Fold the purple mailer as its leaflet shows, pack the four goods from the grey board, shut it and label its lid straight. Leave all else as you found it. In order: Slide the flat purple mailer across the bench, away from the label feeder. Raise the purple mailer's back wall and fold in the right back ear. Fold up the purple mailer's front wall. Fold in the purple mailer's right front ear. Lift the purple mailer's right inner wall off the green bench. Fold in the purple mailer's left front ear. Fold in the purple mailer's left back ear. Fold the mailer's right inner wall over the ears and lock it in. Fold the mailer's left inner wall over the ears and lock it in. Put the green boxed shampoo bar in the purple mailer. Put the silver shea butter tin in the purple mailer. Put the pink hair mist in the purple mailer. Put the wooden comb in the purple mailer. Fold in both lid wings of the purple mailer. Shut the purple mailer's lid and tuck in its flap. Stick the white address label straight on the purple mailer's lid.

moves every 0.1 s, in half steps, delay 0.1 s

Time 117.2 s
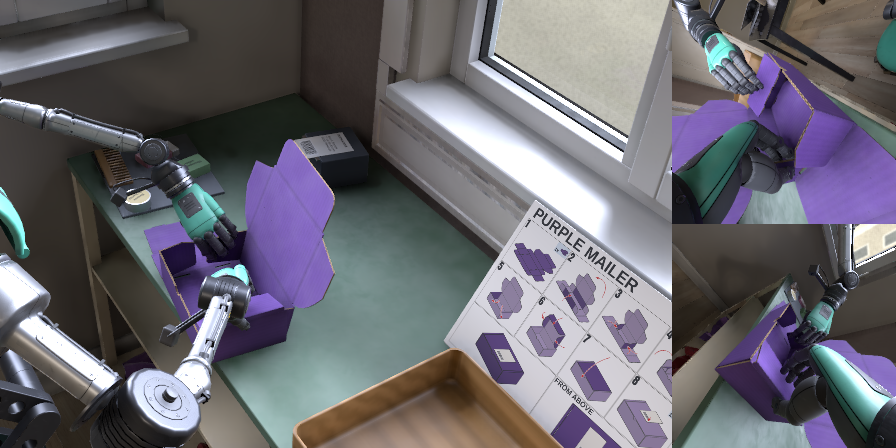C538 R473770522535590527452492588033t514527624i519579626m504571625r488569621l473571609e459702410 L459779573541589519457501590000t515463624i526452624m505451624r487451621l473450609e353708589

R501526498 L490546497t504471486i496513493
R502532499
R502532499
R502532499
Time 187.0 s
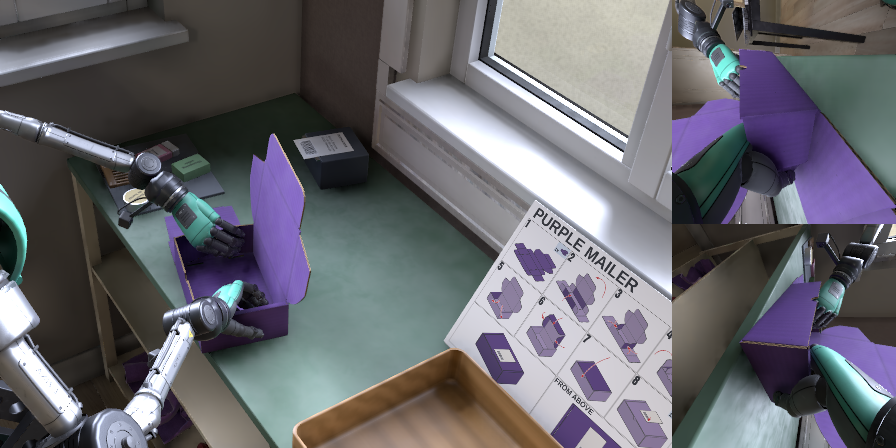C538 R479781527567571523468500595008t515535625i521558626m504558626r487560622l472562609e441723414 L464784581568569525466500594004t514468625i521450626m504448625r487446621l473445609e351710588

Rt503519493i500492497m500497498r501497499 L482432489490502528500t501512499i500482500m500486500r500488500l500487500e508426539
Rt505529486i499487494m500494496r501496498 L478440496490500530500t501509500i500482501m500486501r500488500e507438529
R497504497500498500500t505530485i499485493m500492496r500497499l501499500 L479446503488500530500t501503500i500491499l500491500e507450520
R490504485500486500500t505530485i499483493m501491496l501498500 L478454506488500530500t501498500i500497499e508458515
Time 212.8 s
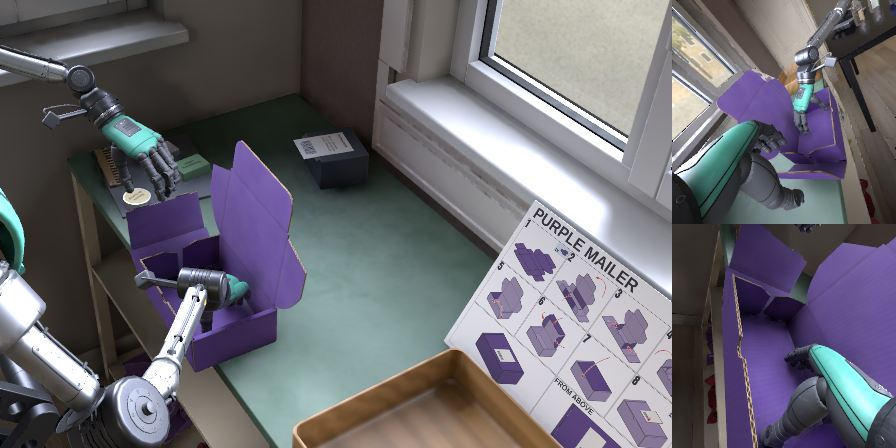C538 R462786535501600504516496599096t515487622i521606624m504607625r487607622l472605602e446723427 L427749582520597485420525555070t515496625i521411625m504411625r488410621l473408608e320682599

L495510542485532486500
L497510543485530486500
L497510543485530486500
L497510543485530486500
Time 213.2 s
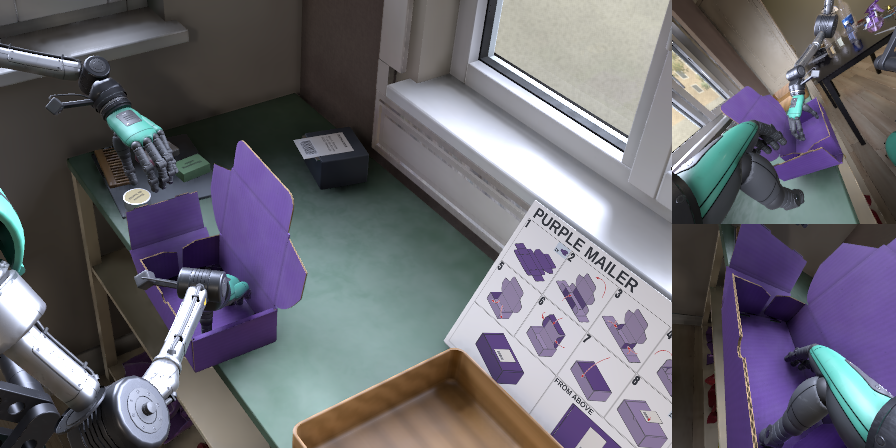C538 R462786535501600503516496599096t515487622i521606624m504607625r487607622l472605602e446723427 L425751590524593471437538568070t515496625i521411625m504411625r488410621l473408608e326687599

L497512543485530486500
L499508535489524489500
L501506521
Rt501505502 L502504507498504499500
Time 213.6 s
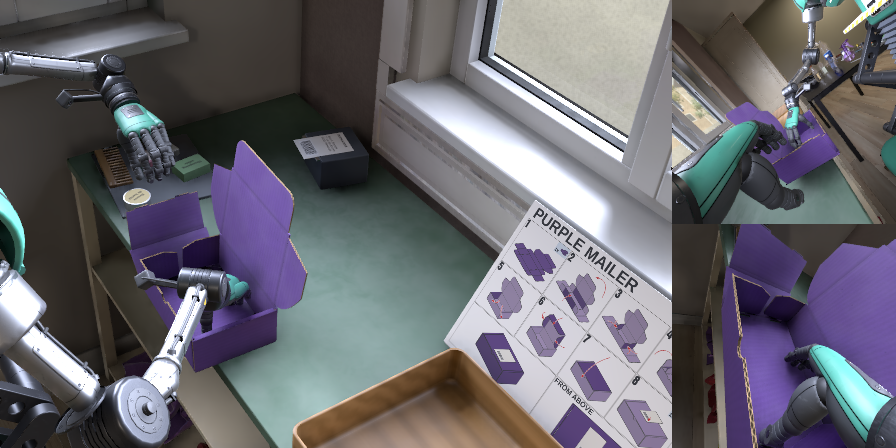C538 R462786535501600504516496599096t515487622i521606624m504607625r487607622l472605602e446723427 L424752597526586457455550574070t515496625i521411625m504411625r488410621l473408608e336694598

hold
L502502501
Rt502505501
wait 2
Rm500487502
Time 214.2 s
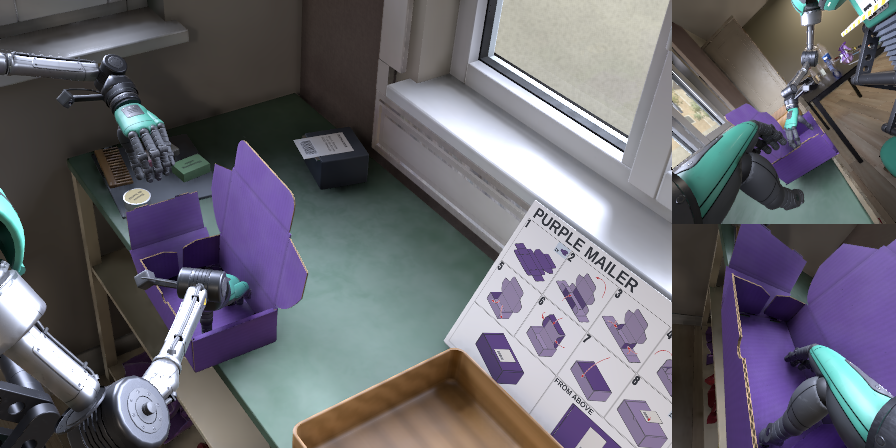C538 R462786535501600503516496599096t515488622i521606624m504607625r488607622l472605602e446723427 L424752597526586457455550574070t515496625i521411625m504411625r488410621l473408608e338695598

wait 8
Rm501487502
hold
hold
Rl498503498
hold
hold
hold
hold
hold
hold
Rm501487503
hold
hold
hold
hold
hold
Rl498504497
hold
hold
Rm500487502
hold
hold
hold
hold
Rt501505501
hold
hold
hold
hold
hold
hold
Rl498504496
Rm501488502
hold
hold
Rl498504496
Rm500488502l498505496
Rl498505496
Rl498505496
Rl498505496
Rl498505496
Rl498506495
Rl498506495
hold
hold
Rl497506495
Rm501487503l497506495
Rl497506495
Rl497506495
hold
Rl496506495
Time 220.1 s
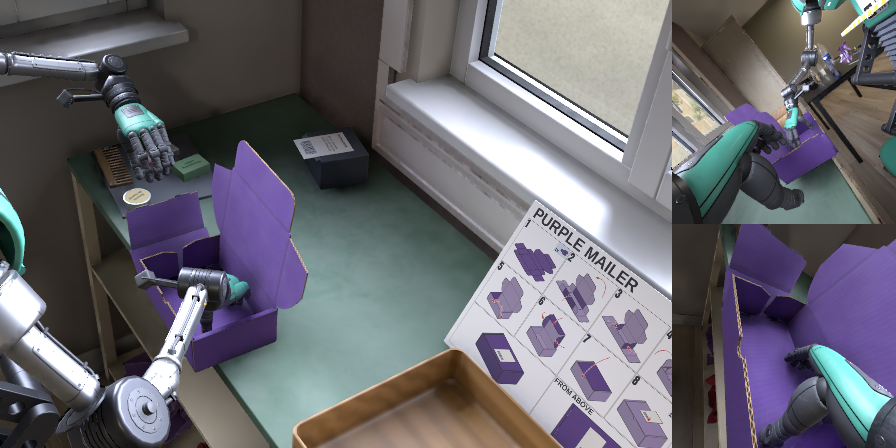C538 R462786535501600503516496599096t515488622i521606624m504607625r487607622l472606601e446723427 L424752597526586457455550574070t515496625i521411625m504411625r488410621l473408608e338695598

Rl496506495
Rl496506495
Rl496506495
Rl496506495
hold
Rl495506495
Rl495506495
Rl495506495
Rl495506495
Rl495506495
Rl495506495
Rl495506495
Rl495506495
Rl495506495
Rt502504501l495506495
Rl495506495
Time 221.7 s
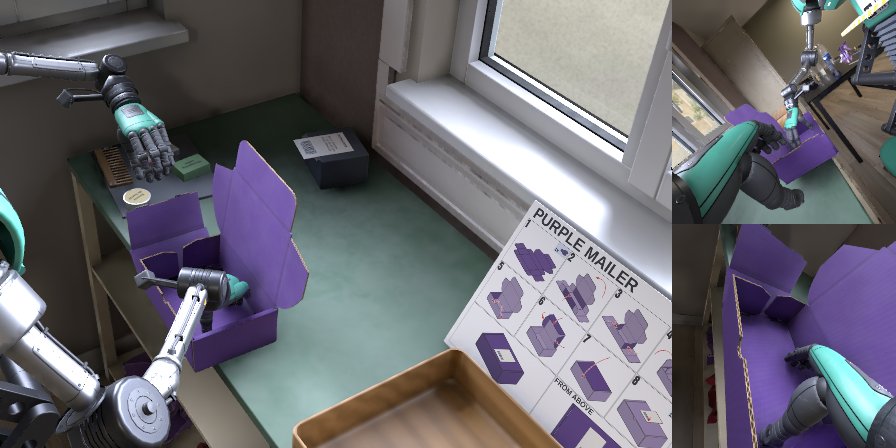C538 R462786535501600503516496599096t515488622i521606624m504607625r487607622l472606601e446723427 L424752597526586457455550574070t515496625i521411625m504411625r488410621l473408608e338695598

Rl495506495
Rm502486502l495506495
Rl495505495
Rl495505495
Rl495505495
Rl495505495
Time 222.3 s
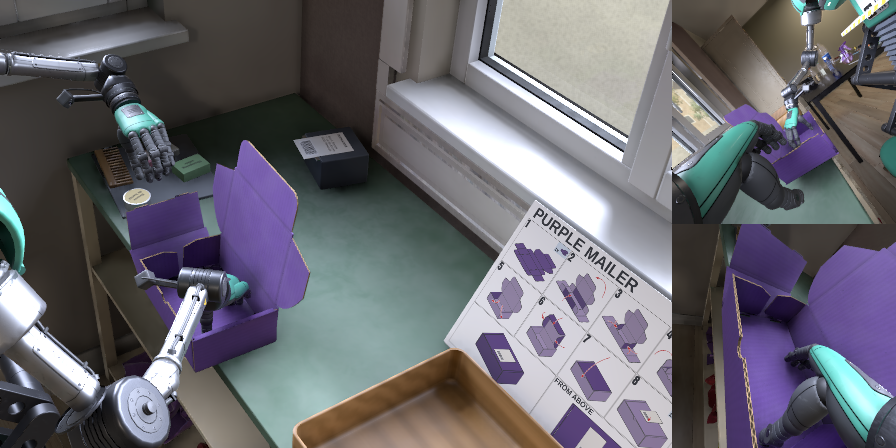C538 R462786535501600503516496599096t515487622i521606624m504606625r487607622l472606601e446723427 L424752597526586457455550574070t515496625i521411625m504411625r488410621l473408608e338695598

Rl495505495
Rl495505495
Rl495505495
Rl495505495
Rl495505495
Rl495505495
Rt502504501l495505495
Rl495505495
Rm502487502l495505495
Rl495505495
Rl495505495
Rl495505495
Rl495505495
R498526491493500504500l495505495
Rl495505495
Rl495505495
Rl495505495
Rl495505495
Rl495505495
Rt503504501l495505495
Rl495505495
hold
Rl496505495
Rm503486503l496505495
Rl496505495
Rl496505495
Rt502504501l495505495
Rl495505495
Rl495505495
Rl495505495
Rm502486502l495505495
Rl495505495
Rl495505495
Rl495505495
Rl495505495
Rl495505495
Rl495505495
Rl495505495 Lt500497500i500504500m500505500r500505500l500504501
Rl495505495 Lt500491500i500505500l500505501
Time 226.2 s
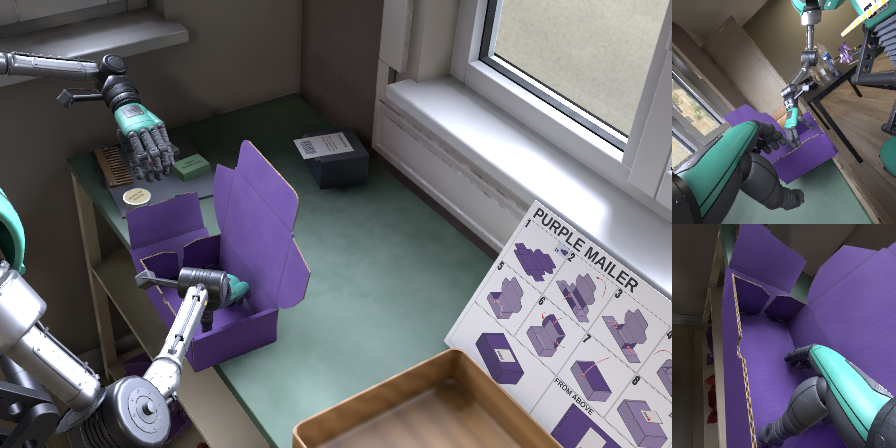C538 R462786535501600503516496599096t515488622i521606624m504607625r487607622l472606601e446723427 L424752597526586457455550574070t515496625i521411625m504411625r488410621l473409608e338695598

Rl495505495 Li500505500m500505500r500505500l500505500
Rt501504501l495505495 Lt500497500i500505500m500505500r500505500l500504500
Rl495505495 Li500501500m500501500l500503500
Rm501486503l495505495 Lt501487499i500508500m500504500
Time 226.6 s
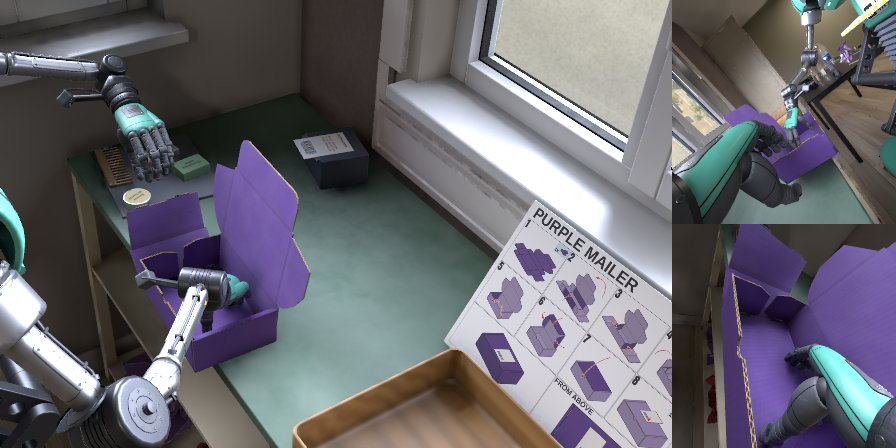C538 R462786535501600503516496599096t515488622i521606624m504607625r487607622l472606601e446723427 L424752597526586457455550574056t515488625i521417625m504418625r488418621l473415609e338695598

Rl495505495 Lt500498500i500502500m500502500
Rl495505495 Lt500489499i500507500m500505500
Rl495505495 L506514502t499505500i500498500m500501500
Rt502504501m502486502l496505495 L513542497498500499500m500499500
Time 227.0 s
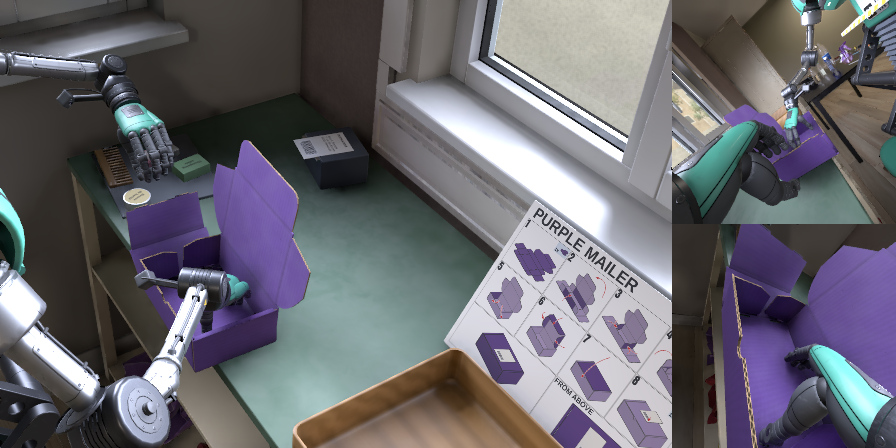C538 R462786535501600504516496599096t515488622i521606624m504606625r487607622l472606601e446723427 L424752597526586457455550574043t515481624i521423626m504421625r488419621l473417609e338695598

Rl496505495 L520568495496500499500
Rl496505496 L520578493496500499500
Rl496505496 L520572495497500497500e553532479
Rl496505496 L518562496
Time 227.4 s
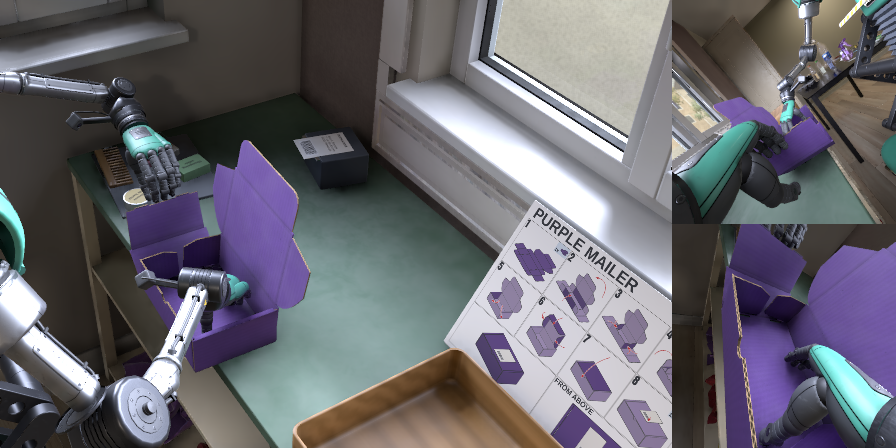C538 R462786535501600504516496599096t515488622i521606624m504606625r487607622l472606601e446723427 L427765595527585455456553573052t515486624i521420625m504420625r488419621l473417609e345701595

Rl496505496 L519544491499500498500
Rl496505496 L524516473e507518488
Rl496505496 L530490458
Rl496505496 L531478452
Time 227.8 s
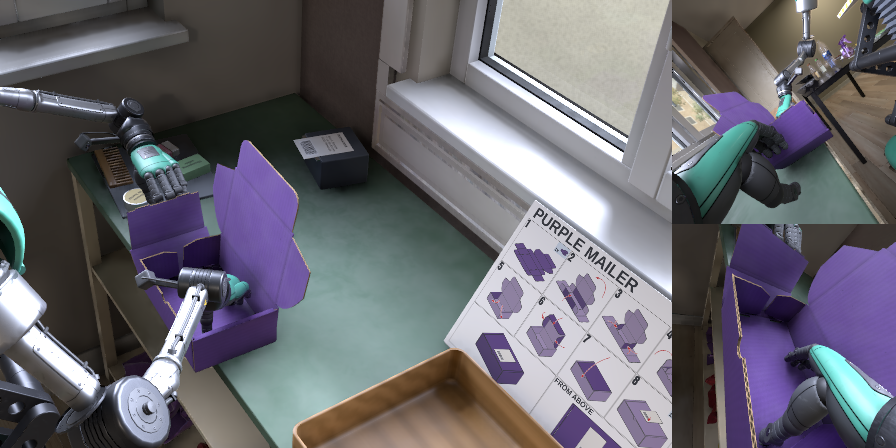C538 R462786535501600504516496599096t515488622i521606624m504606625r487607622l472606601e446723427 L432771590528584454457554572052t515486624i521420625m504420625r488419621l473417609e351706591

Rl496505496 L532480451
Rl496505496 L532484449
Rl496505496 L532488449499500502500
Rl496505496 L535494447501500502500
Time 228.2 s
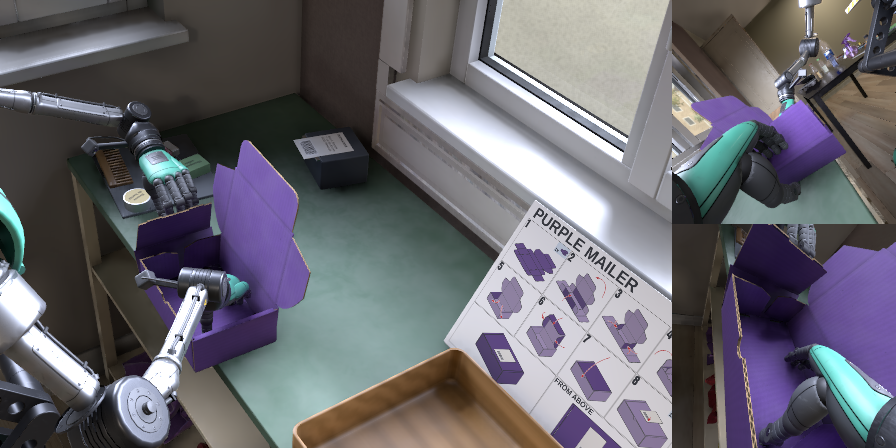C538 R462786535501600504516496599096t515488622i521606624m504606625r487607622l472606601e446723427 L437768580528584454457554572051t515486624i521420625m504420625r488419621l473417609e349706591

Rl496505496 L535500447507500504500
Rl496505496 L535506447514500508500e509492505
Rl496505496 L531510454521500514500
Rl496505496 L524514463526500517500
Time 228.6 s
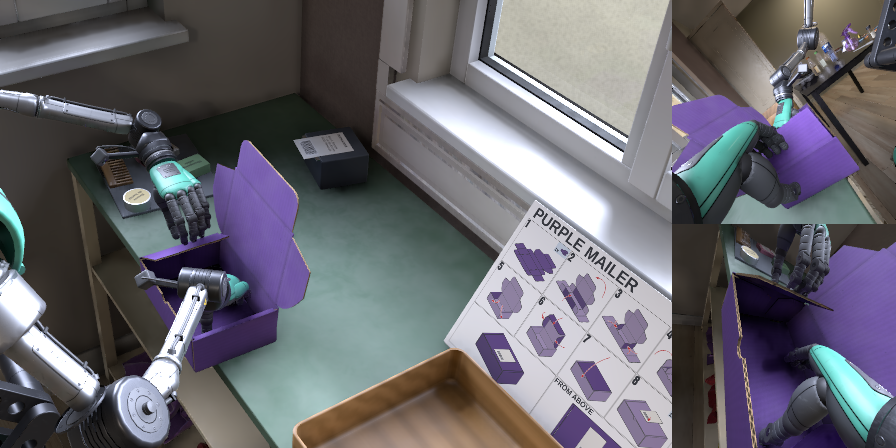C538 R462786535501600504516496599096t515488622i521606624m504606625r487607622l472606601e446723427 L444768570524589460454546576051t515486624i521421625m504420625r488419621l473417609e350706591

Rl496505496 L517514476525498515500
Rl496505496 L509508490516498509500
Rl496505496 L504504499505500503500
Rl496505496 L501504502m500499501
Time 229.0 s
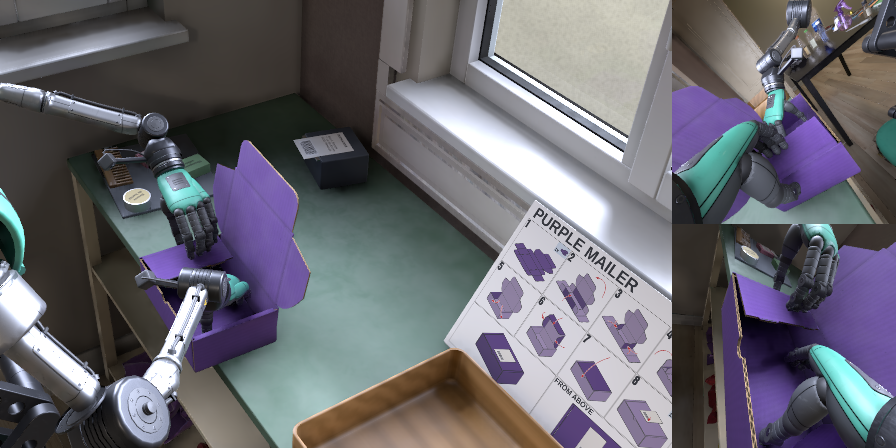C538 R462786535501600504516496599096t515488622i521606624m504606625r487607622l472606601e446723427 L446770566516595474451531581052t515486624i521420625m504420625r488419621l473417609e352703593

Rl497505496
Rl497505496
Rl497505496
Rl496505496
Rl496505496
Rl496505496
Rl496505496
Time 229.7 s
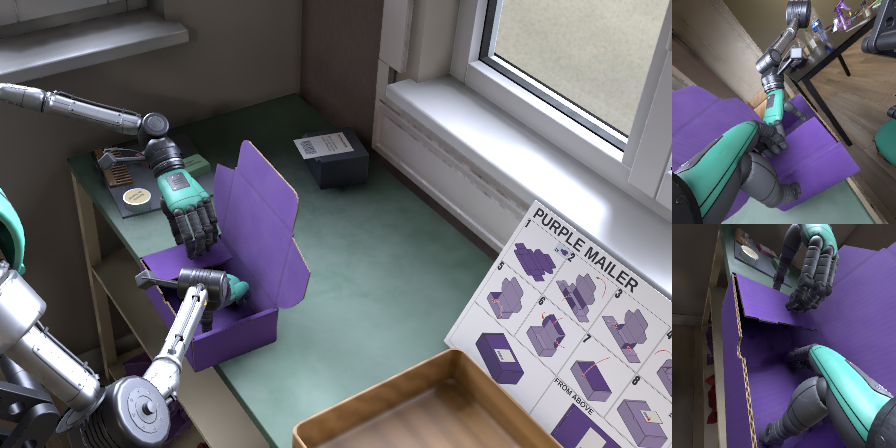C538 R462786535501600504516496599096t515488622i521606624m504606625r487607622l472606601e446723427 L446770566516595473451531581052t515487624i521420625m504420625r488419621l473417609e352703593

Rl496505496
Rl496505496 Lm500499500
Rl496505496
Rl496505496
Rl496505496
Rl496505496
Rl496505496
Rl496505496
Rm501486502l496505496
Rl496505496
Rl496505496
Rl496505496
Rl496505496
Rl496505496
Rl496505496 Lm500500501
Rl496505496
Rl496505496
Rl496505496
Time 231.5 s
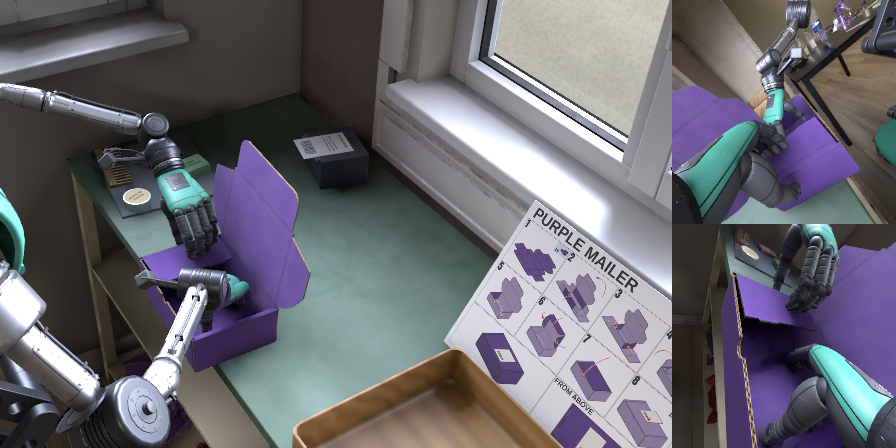C538 R462786535501600504516496599096t515488622i521606624m504606625r487607622l472606601e446723427 L446770566516595473451531581052t515487624i521420625m504420626r488419621l473417609e352703593

Rl496505496
hold
Lm500499500
Rl497505496
Rl497505496
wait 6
Lm500500499
hold
hold
Rl496505496
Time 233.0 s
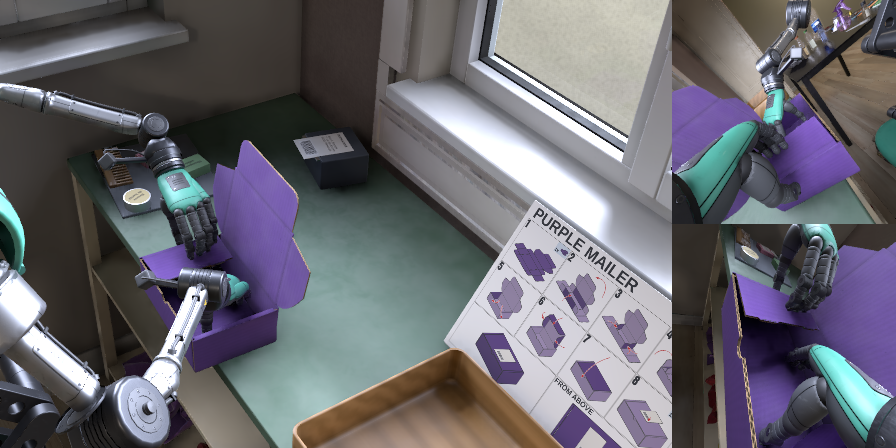C538 R462786535501600504516496599096t515488622i521606624m504606625r487607622l472606601e446723427 L446770566516595473451531581052t515487624i521420625m504419625r488419621l473417609e352703593

Rl496505496 Lm500500501
Rl496505496
Rl497505496
Rl497504496
Rl497504496
Rl497504496
Rl497505496
hold
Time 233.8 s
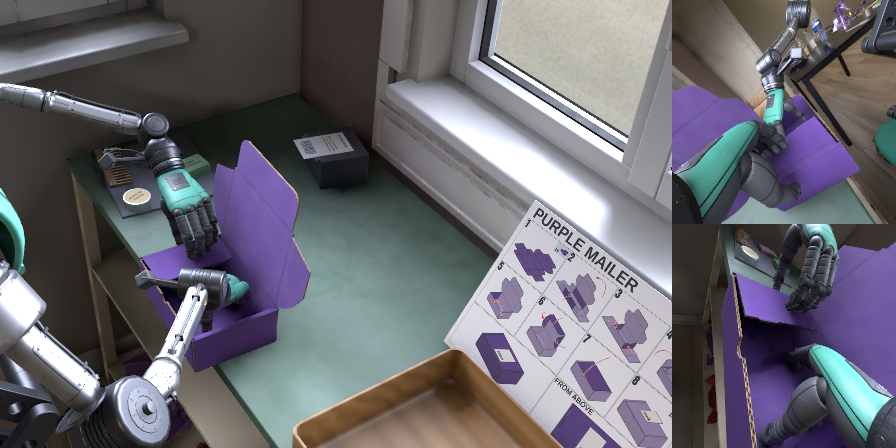C538 R462786535501600504516496599096t515488622i521606624m504606625r487607622l472606601e446723427 L446770566516595473451531581052t515487624i521420625m504419625r488419621l473417609e352703593

Rt502504500
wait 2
Rt502505501l496504496 Lm500500501
Rm502485502l496504496
Rl496504496
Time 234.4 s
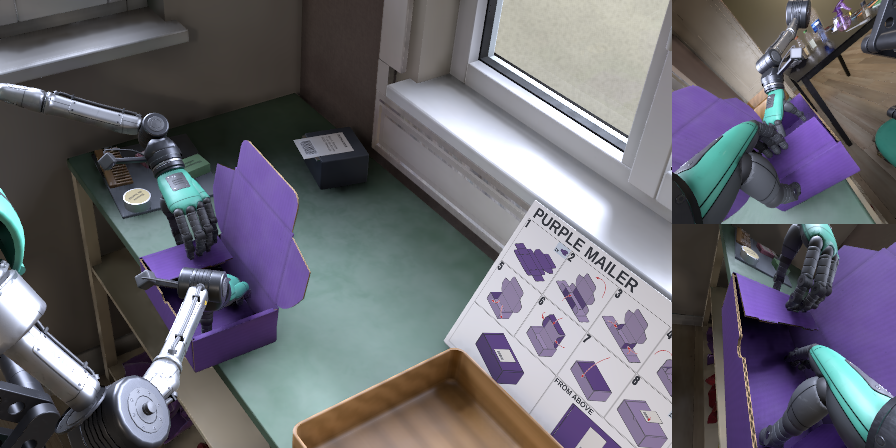C538 R462786535501600503516496599096t515488622i521606624m504607625r487607622l472606601e446723427 L446770566516595473451531581052t515487624i521420625m504420626r488419621l473417609e352703593

Rl496504496
Rl496504496
Rl496504496 Lm501500500
Rl496504496
Rl496504496
Rl496504496
Rt502505501l496504496 Lm500500499
Rl496504496
Rl496504496
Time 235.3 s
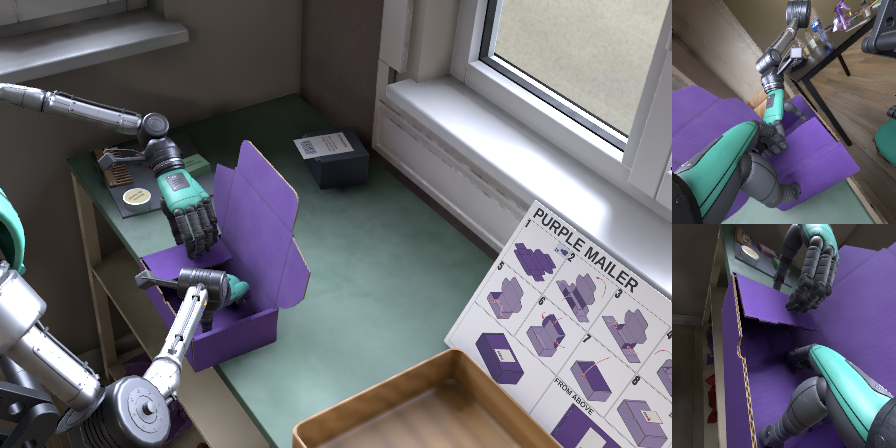C538 R462786535501600503516496599096t515488622i521606624m504607625r487607622l472606601e446723427 L446770566516595473451531581052t515487624i521420625m505419625r488419621l473417609e352703593

Rl496504496 Lm499501500
Rt501508503i500497501m501487502r500499500l496502498 Lt500499500i500501500r500501500
Rt500507503i500494501m500492500r500495500l499496502 L502504499506500500500t500495500i500505500m500504501r500505500l500504500
Ri500494501m500494500l500495503 L503508495516498500500
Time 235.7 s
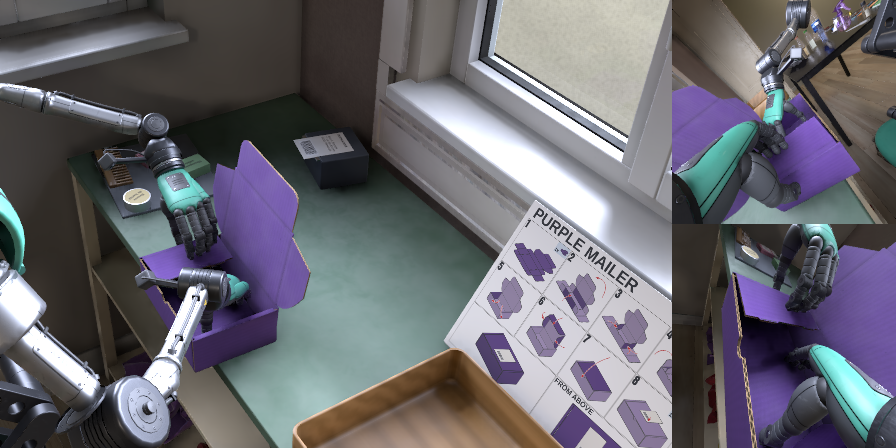C538 R462786535501600503516496599096t515488622i521604624m504606625r488606622l472605602e446723427 L446770566516595474451531581051t515486624i521420625m504420625r488419621l473417609e352703593

R498526491m500494501r500496500l501496502 L503512490523498500500t500495500i500505500m500505500r500505500l500504500
Rt500511503i500497501m500496502r500497500 L503512488523500500500t500496500i500505500m500505500r500505500l499504500
Rt500517503i500493502m500494502 L502512492521500497500t500496500i500505500m500505500r500505500l499504500
Rt500524503i500490502m500492502 L501512498520498495500t500501500i500505500m500505500r500505500l500504500
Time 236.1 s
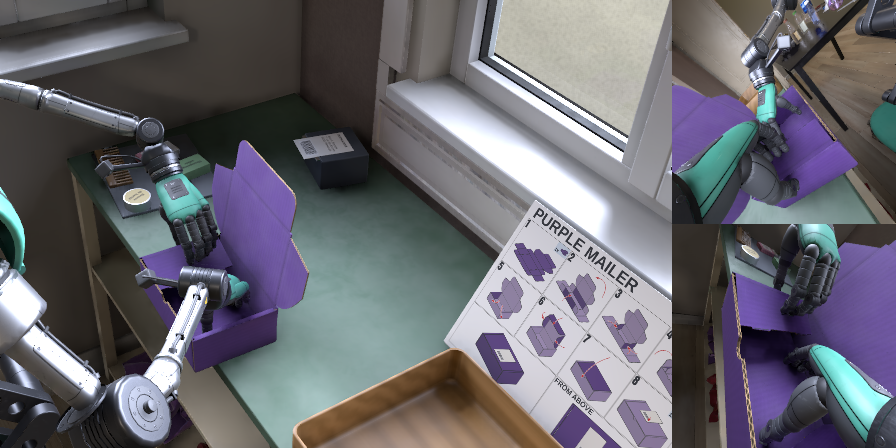C538 R462786535501600502516497599096t515489623i521600625m504607624r488600622l473598606e446723428 L446772564517598488451519585041t515481625i521426626m504425625r488426621l472423609e351701594

Rt501527503i500489502m501491502l499502499 L500514500519498493500i500506500m500505500r500505500l500505500
Rt501529503i500488502m501490502 L502516501519498493500i500506500m500505500r500505500l500505500
Rt501525503 L501516502519498493500i500501500m500505500r500505500l500505500e492488506
Rt501520502i500492501m500493501 L501516504519496491500m500505500r500505500l500505500
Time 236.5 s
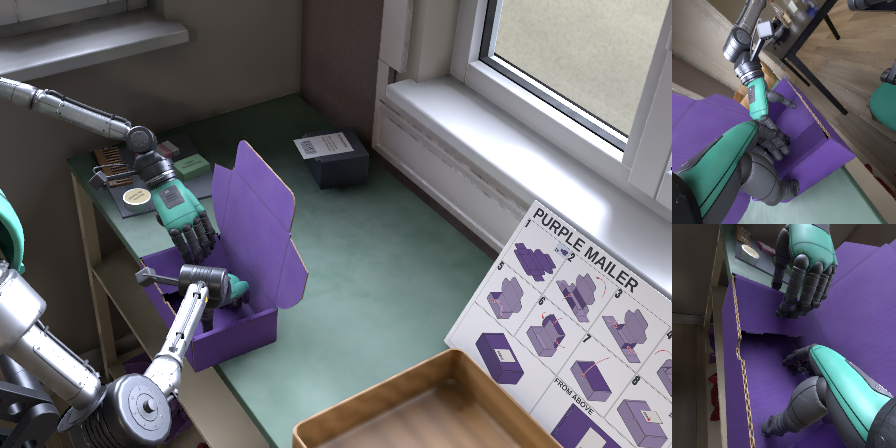C538 R462785535500600501516499599087t514497625i521595626m504604625r488600622l473597606e447723428 L446774564522598502450510586036t514482625i521430626m504432625r488433621l472428609e349699595

Rt501515501i500495500m500496501 L501516504518496488500t501497500i500503500m500501500r500504500l500506500
Rt501512501i500497500 L498516506518496488500t501491499i500506499m500502499r500503500l500505500
Rt501509501i500498500 L498518506521498485500i500506499m500501499
Rt501504500i500501500 L498522508523498477500
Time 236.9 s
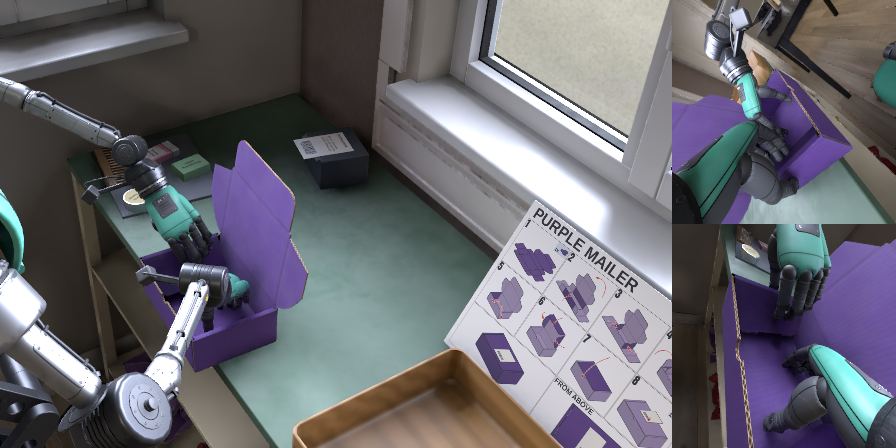C538 R462785535500600501516499599081t514501626i520593626m504601625r488600622l473597606e447723428 L446776565530594515449503586030t515478624i521432626m504434625r488437622l472435609e347698596

Rt501502500i500502500m500499500 L498524508523498469500
Rt501500500i500503500 L497524510521498466500t501495499i500506499m500503500r500502500l500503500
Rt501499500i501504499 L497522510519500468500t500495499
Rt501498500i501505499 L497520510518500470500t500494499i500505499m500503500r500503500
